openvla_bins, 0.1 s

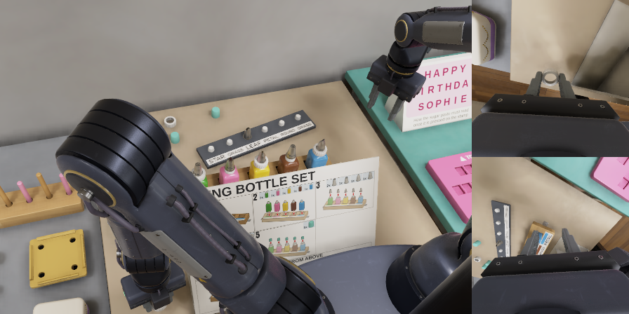R 349 -115 1040, -6 63 78, 73 56 -40, 47. L -160 296 895, -6 62 78, 89 -32 32, 34. Base. Camera 951, 5 -63 -78

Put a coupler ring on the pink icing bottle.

128 128 128 128 128 128 109 126 116 118 128 128 128 0 128 128 128
